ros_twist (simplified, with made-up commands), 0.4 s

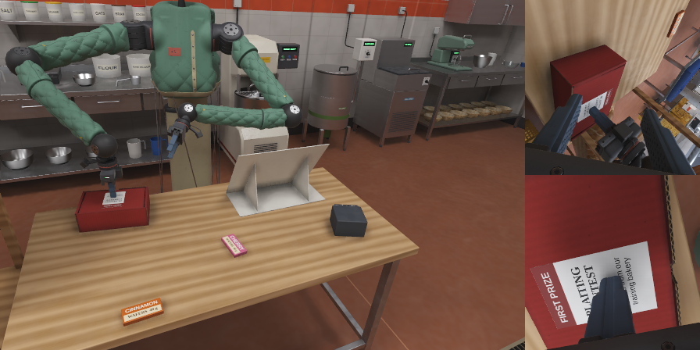R 789 -277 99, 0 0 -100, -100 -9 0, 0. L 660 -58 215, 73 -36 -59, 64 6 76, 61. Base. Camera 1998 67 841, -86 18 -48, 17 98 6

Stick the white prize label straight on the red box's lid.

right_twist: {linear: {x: -0.047, y: -0.006, z: -0.022}, angular: {x: 0.00, y: 0.00, z: 0.00}}
right_gripper: {position: 0.000}
left_twist: {linear: {x: -0.003, y: -0.001, z: 0.002}, angular: {x: 0.00, y: 0.00, z: 0.00}}
left_gripper: {position: 0.061}
cmd_vel: {linear: {x: 0.000, y: 0.000}, angular: {z: 0.000}}
